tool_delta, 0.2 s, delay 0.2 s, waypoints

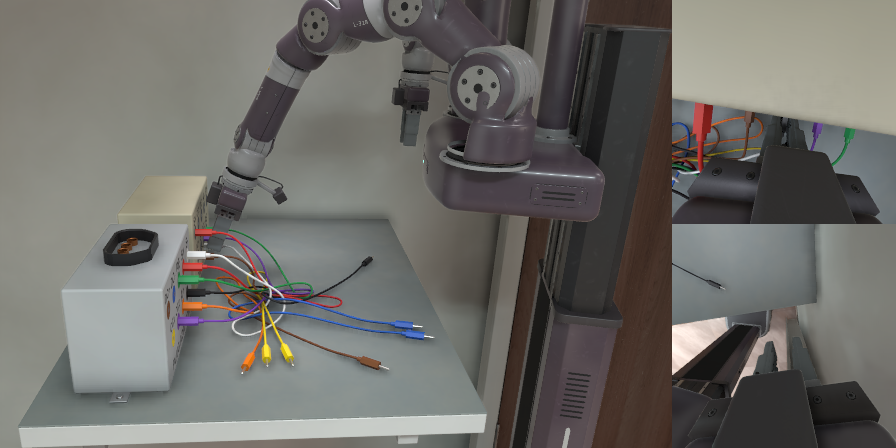R 178 291 1385, -4 100 -1, -12 1 99, 25. L -223 457 1122, -35 94 -3, -9 0 100, 12. Base. Camera 524, 1 34 94, 100 -4 0

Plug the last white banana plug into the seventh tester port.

R498500500500500500500 L515500500499501499488 B500500500
